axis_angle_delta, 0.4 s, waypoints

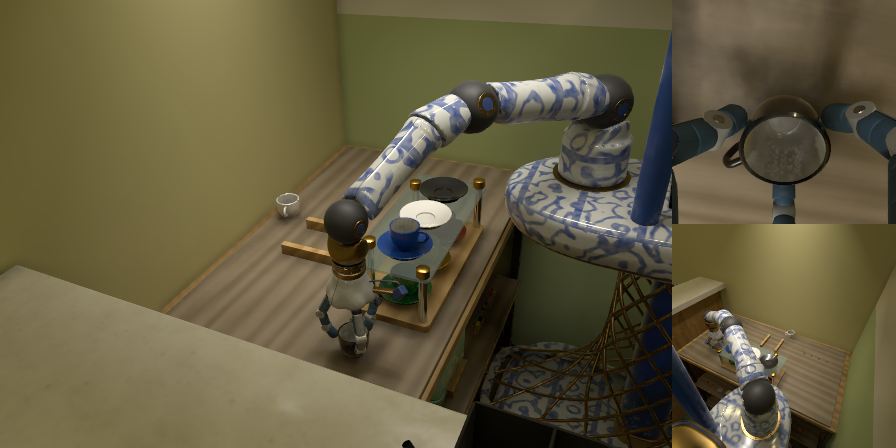R 382 548 60, 0 0 -100, 33 94 0, 60, tips 0 -37 146, 33 19 146, -33 19 146. Base. Camera -32 1288 839, 43 -73 -53, -88 -46 -7

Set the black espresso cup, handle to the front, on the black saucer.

position: 0.0 0.0 0.0; rotation: -0.37 0.93 -0.02 0.4; gripper: 3.7; thumb: 0.0 1.4 -0.4; index: -1.6 -0.9 -0.5; middle: 1.7 -1.0 -0.5
